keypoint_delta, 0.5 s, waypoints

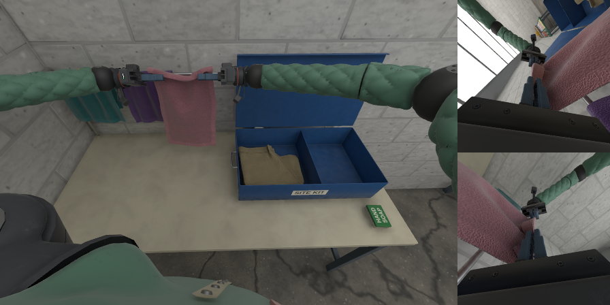R -101 359 674, -100 0 -3, 2 -57 -82, 4. L -250 359 669, 100 0 4, -3 57 82, 5. Base. Head 20 49. Camera 859, 0 76 65, 100 0 0

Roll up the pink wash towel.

R500500500500502503500497496 L500500500500503504500497497 B500500500
